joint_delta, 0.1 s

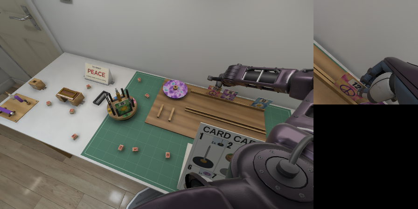R joints 71 84 -102 90 43 -44 82, 426 -532 888, 0 -1 -100, 69 -72 1, 0, tips 13 33 105, 20 44 105, 5 44 106, -9 35 49, -18 34 44. Torso joints 716. Base. Head -26 54. Camera 116 -36 1428, 53 -25 -81, -44 -90 0

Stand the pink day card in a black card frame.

R506506504507505492492500t501507497i499498499m500496498r500500500l501499500 B500500500 E501500
